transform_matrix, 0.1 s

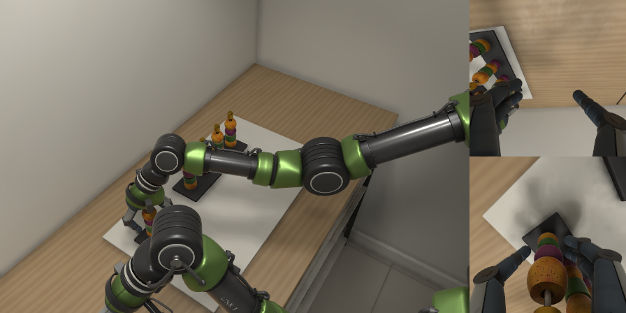R 742 86 69, 1 1 -100, -65 -76 -2, 52, tips 0 -35 146, 12 34 147, -12 34 147. L 603 319 215, 33 -12 -94, 35 94 1, 79, tips 0 49 145, 12 -48 146, -12 -47 146. Base. Camera 300 519 900, 30 -63 -71, -90 -43 0
right matrix: 0.762 -0.647 0.013 0.742 -0.647 -0.762 0.010 0.086 0.004 -0.016 -1.000 0.069; gripper: 0.052; thumb: 0.000 -0.035 0.146; index: 0.012 0.034 0.147; middle: -0.012 0.034 0.147
left matrix: -0.878 0.350 0.325 0.603 0.330 0.937 -0.115 0.319 -0.345 0.006 -0.938 0.215; gripper: 0.079; thumb: 0.000 0.049 0.145; index: 0.012 -0.048 0.146; middle: -0.012 -0.047 0.146
base: 0.000 0.000 0.000

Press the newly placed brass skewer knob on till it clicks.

right matrix: 0.763 -0.647 -0.003 0.738 -0.647 -0.763 0.005 0.084 -0.005 -0.002 -1.000 0.071
left matrix: -0.879 0.350 0.324 0.605 0.330 0.937 -0.116 0.319 -0.344 0.005 -0.939 0.214; gripper: 0.080; middle: -0.012 -0.048 0.146
